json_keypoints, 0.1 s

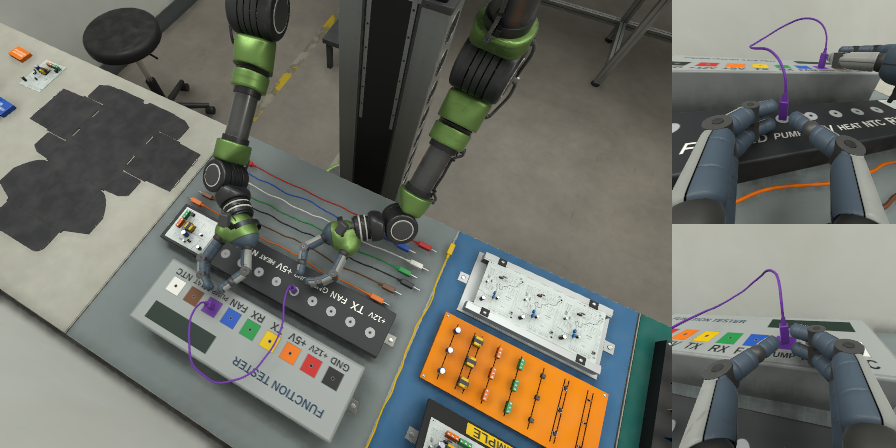R 564 -64 112, 98 20 -9, 21 -98 4, 11, tips 0 -14 143, 12 15 146, -12 15 146. L 452 72 61, 96 -26 -9, -27 -96 -1, 13, tips 0 14 143, 12 -16 146, -12 -16 147. Base. Camera 612 238 796, -37 -21 -91, -47 88 -1
{"right": {"points": [446.8, -88.1, 122.8, 560.7, -48.7, 111.1, 567.1, -79.4, 112.5], "thumb": [0.0, -13.6, 143.0], "index": [11.5, 14.7, 146.3], "middle": [-11.5, 15.0, 146.3]}, "left": {"points": [337.2, 103.5, 71.5, 448.1, 56.0, 60.6, 456.8, 87.5, 61.1], "thumb": [0.0, 13.8, 143.2], "index": [11.5, -15.5, 145.9], "middle": [-11.5, -16.4, 146.6]}, "base": [0.0, 0.0, 0.000]}

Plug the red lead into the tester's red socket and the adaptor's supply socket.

{"right": {"points": [404.2, -99.8, 137.0, 516.4, -54.9, 124.3, 525.0, -91.2, 127.2], "thumb": [0.0, -17.3, 145.0], "index": [11.5, 17.3, 146.6], "middle": [-11.5, 17.8, 146.7]}, "left": {"points": [300.7, 115.4, 88.2, 409.4, 63.3, 73.9, 420.3, 98.3, 76.3], "thumb": [0.0, 16.9, 144.7], "index": [11.5, -17.5, 146.2], "middle": [-11.5, -18.4, 146.5]}, "base": [-0.2, 0.0, 0.000]}
